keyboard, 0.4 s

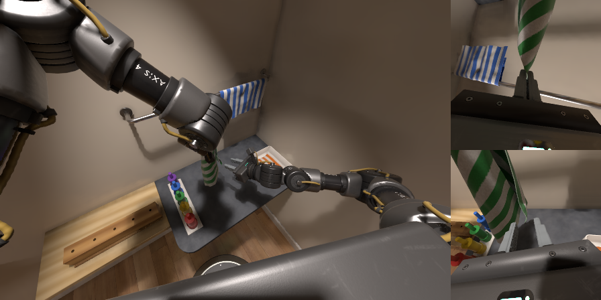R 22 553 403, -67 45 59, 65 -1 76, 33. L -81 355 428, -9 55 83, -99 0 -10, 2. Base. Head -11 49. Camera 772, 0 75 66, 100 0 0

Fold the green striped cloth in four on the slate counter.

R> a22 f13 w17 i1 e3 j2 L> x1
